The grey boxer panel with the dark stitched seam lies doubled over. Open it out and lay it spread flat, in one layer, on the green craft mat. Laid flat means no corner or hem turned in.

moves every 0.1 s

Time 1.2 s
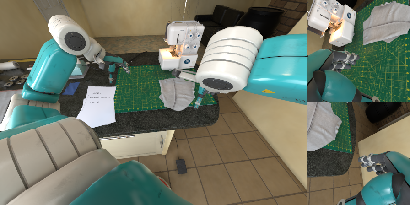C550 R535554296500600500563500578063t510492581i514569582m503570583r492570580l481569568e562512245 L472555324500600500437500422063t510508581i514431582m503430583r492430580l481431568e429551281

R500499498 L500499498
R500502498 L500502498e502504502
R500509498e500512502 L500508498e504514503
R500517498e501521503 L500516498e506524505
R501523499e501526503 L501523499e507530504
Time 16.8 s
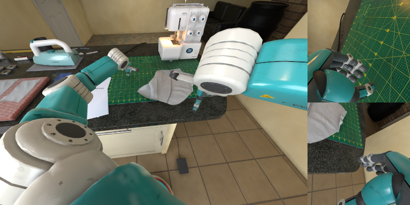C550 R534554294500600500563500578063t510492581i514569582m503570583r492570580l481569568e563514245 L470582367491599514487513402015t510482582i514457583m503457583r492457580l482456572e445550297

L526502483494516501500
L526503483494516501500
L526504483493516502500
L525503484494514502500
L522503486495512501500
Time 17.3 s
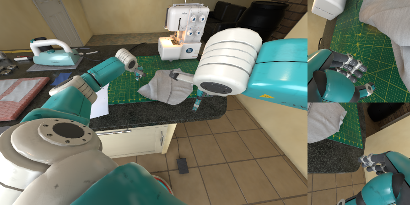C550 R534554295500600500563500578063t510492581i514569582m503570583r492570580l481569568e562514245 L484584359490599505460501408015t510482582i514457583m503457583r492457580l482456572e447552298

L513501491497508501500
L505500495
hold
hold
hold
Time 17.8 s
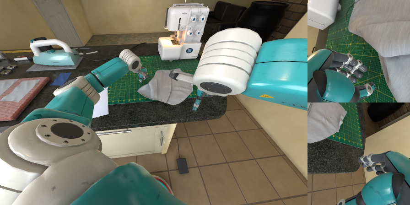C550 R533554294500600500563500578063t510492581i514569582m503570583r492570580l481569568e562514245 L487585357489599503453498412015t510482582i514457583m503457583r492457580l482456572e448552298

L505501494500502500500
L509504491500504500500
L510508491
L508510493500502500500
L506509497
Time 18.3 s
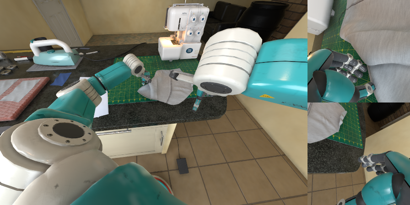C550 R534554295500600500563500578063t510492581i514569582m503570583r492570580l481569568e562514245 L491588354490599503449498414015t510482582i514457583m503457583r492457580l482456572e449554298

L505507499
L504505500
L502504500
L496501501500496500500
L490500502500493500500
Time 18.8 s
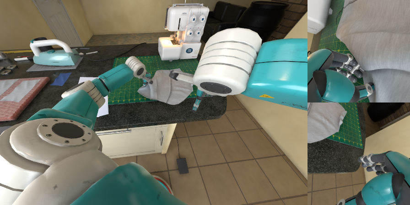C550 R533554295500600500563500578063t510492581i514569582m503570583r492570580l481569568e562514245 L491591356490599503452498412015t510482582i514457582m503457583r492457580l482456572e451555298

L484500504500489500500
L480500505500486500500
L479500505500485500500
L479500504500485500500
L478500504501484500500i500499501
